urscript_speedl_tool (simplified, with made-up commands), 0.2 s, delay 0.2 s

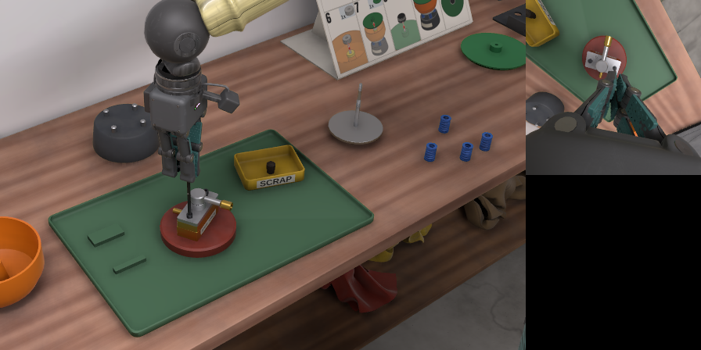R -99 796 992, -1 100 -1, -38 -1 -93, 4. Camera 957, 2 63 77, 100 -3 0

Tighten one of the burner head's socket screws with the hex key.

speedl(in_tool([0.004, -0.018, 0.008, 0.05, -0.02, 1.55]), a=5)
rq_move(255)
